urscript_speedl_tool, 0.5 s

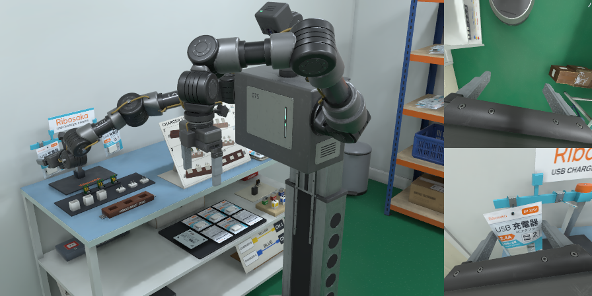R -710 726 1733, -69 25 68, 67 -11 73, 93. L -58 471 1012, 0 100 0, 61 0 -79, 110. Base. Camera 1703, -1 38 93, 100 2 0

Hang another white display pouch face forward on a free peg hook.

speedl(in_tool([-0.003, -0.007, 0.017, 0.01, 0.00, 0.00]), a=5) # right
rq_move(54) # right
speedl(in_tool([0.000, 0.000, 0.000, 0.00, 0.00, 0.00]), a=5) # left
rq_move(0) # left
set_base([0.000, 0.000, 0.000])
